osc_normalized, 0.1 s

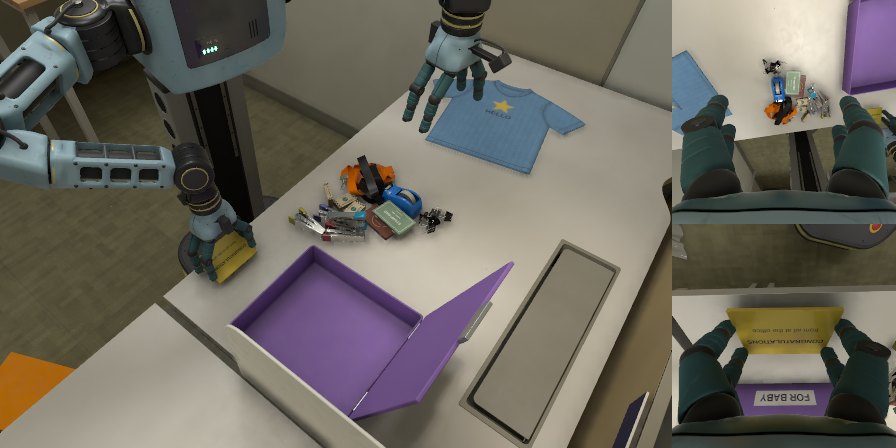R 359 -214 784, 13 2 -99, -19 98 0, 101, tips 19 -57 131, 19 60 131, -19 52 134, -19 -52 134. L 548 154 1080, 0 0 -100, 0 -100 0, 112, tips 19 66 131, 19 -66 131, -19 -66 131, -19 66 131. Base. Camera 944 -410 1563, -49 41 -77, 64 77 0

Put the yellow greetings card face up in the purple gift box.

[0.017, 0.005, 0.050, 0.000, 0.000, 0.000, -0.55, 0.000, 0.000, 0.000, 0.000, 0.000, 0.000, 0.000, 0.000, 0.000, 0.000, 0.000, 0.000, 0.000, 0.000, 0.000, 0.000, 0.000, 0.000, -1.00, 0.000, 0.000, 0.000, 0.000, 0.000, 0.000, 0.000, 0.000, 0.000, 0.000, 0.000, 0.000, 0.000, 0.000, 0.000]
